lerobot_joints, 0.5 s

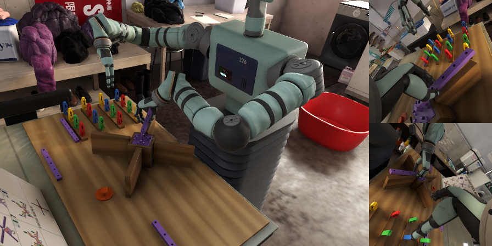R joints 23 73 2 109 135 -101 -9, 416 -335 227, 0 0 -100, 35 94 0, 81, tips 13 -10 103, 18 89 104, 3 90 105. L joints 80 21 -74 109 68 -81 86, 373 -136 139, -7 -6 -100, -68 73 0, 11, tips 13 -27 104, 18 -51 105, 3 -51 106. Torso joints 245. Base. Camera 831 577 703, -56 -62 -55, -78 62 9
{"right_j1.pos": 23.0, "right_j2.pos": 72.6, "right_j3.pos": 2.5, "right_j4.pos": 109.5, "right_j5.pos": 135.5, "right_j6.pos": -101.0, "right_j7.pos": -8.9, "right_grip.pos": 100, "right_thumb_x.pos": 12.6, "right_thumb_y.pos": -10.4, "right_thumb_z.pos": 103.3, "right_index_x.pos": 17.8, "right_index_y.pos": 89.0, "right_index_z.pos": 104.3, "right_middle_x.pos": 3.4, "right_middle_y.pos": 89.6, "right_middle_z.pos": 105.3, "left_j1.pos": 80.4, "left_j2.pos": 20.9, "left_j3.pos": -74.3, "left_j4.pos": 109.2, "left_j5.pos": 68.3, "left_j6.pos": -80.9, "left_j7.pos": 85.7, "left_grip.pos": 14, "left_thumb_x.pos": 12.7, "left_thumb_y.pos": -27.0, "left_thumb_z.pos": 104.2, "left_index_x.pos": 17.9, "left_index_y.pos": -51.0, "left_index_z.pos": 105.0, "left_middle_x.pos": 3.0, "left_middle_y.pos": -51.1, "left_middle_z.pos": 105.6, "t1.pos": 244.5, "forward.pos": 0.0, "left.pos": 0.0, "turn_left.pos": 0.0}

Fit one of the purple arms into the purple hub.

{"right_j1.pos": 22.9, "right_j2.pos": 72.6, "right_j3.pos": 2.5, "right_j4.pos": 109.5, "right_j5.pos": 135.5, "right_j6.pos": -101.0, "right_j7.pos": -8.9, "right_grip.pos": 100, "right_thumb_x.pos": 12.6, "right_thumb_y.pos": -10.3, "right_thumb_z.pos": 103.3, "right_index_x.pos": 17.8, "right_index_y.pos": 89.0, "right_index_z.pos": 104.3, "right_middle_x.pos": 3.4, "right_middle_y.pos": 89.6, "right_middle_z.pos": 105.3, "left_j1.pos": 79.7, "left_j2.pos": 21.1, "left_j3.pos": -74.5, "left_j4.pos": 109.6, "left_j5.pos": 66.9, "left_j6.pos": -80.5, "left_j7.pos": 85.8, "left_grip.pos": 0, "left_thumb_x.pos": 13.8, "left_thumb_y.pos": -37.9, "left_thumb_z.pos": 100.7, "left_index_x.pos": 17.5, "left_index_y.pos": -44.5, "left_index_z.pos": 102.8, "left_middle_x.pos": 3.5, "left_middle_y.pos": -46.5, "left_middle_z.pos": 103.3, "t1.pos": 244.5, "forward.pos": 0.0, "left.pos": 0.0, "turn_left.pos": 0.0}
